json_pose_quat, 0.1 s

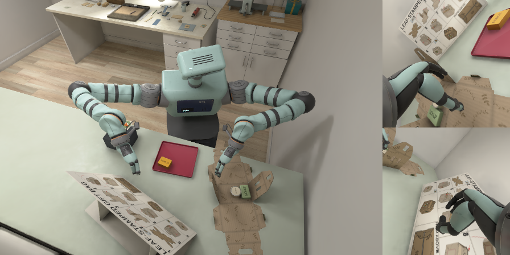R 539 -259 168, 22 10 -97, 88 40 25, 11, tips 14 23 91, 14 56 91, 6 37 62. L 497 87 79, 4 -2 -100, -77 64 -4, 73, tips 12 3 105, 18 -82 105, 3 -82 106. Base. Camera 941 -102 872, -65 7 -76, 8 100 2
{"right": {"position": [0.539, -0.259, 0.168], "rotation": [0.067, 0.538, 0.834, 0.104], "gripper": 0.011, "thumb": [0.014, 0.023, 0.091], "index": [0.014, 0.056, 0.091], "middle": [0.006, 0.037, 0.062]}, "left": {"position": [0.497, 0.087, 0.079], "rotation": [0.013, -0.423, 0.906, -0.018], "gripper": 0.073, "thumb": [0.012, 0.003, 0.105], "index": [0.018, -0.082, 0.105], "middle": [0.003, -0.082, 0.106]}, "base": [0.000, 0.000, 0.000]}

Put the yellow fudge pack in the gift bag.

{"right": {"rotation": [0.067, 0.538, 0.834, 0.105], "index": [0.015, 0.056, 0.092]}, "left": {"position": [0.471, 0.046, 0.084], "rotation": [0.005, -0.293, 0.956, -0.019], "thumb": [0.012, 0.003, 0.104]}}
